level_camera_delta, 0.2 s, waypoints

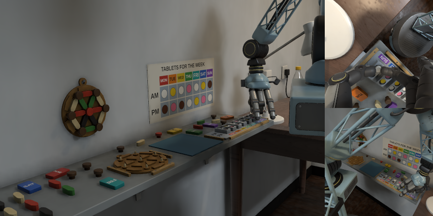R 394 312 1384, 0 99 -12, 2 -12 -99, 10, tips 0 -19 158, 30 108 170, 0 14 160, -30 107 170. Camera 340, -1 19 98, 100 4 0

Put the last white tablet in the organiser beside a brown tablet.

R500500500500500500490t500501499i500501499m500497499r500501499
